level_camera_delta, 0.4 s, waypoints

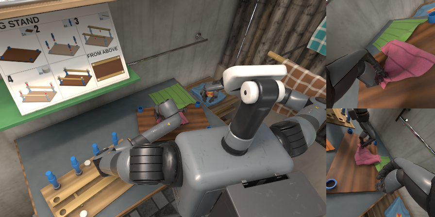R 300 795 866, 0 100 1, -95 -1 32, 10, tips 17 33 124, 25 60 125, 6 60 125, -14 60 121. L 54 883 789, 1 100 0, 31 0 -95, 0, tips 9 -33 122, 23 -39 121, 6 -48 125, -13 -48 121. Base. Camera 1730, 5 71 70, 100 -7 0

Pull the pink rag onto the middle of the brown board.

R500500500500500500501t500500500i500500500m500499500r500500500 L501498498500499500500t511474490i499509495m500509494r500500500 B500500500
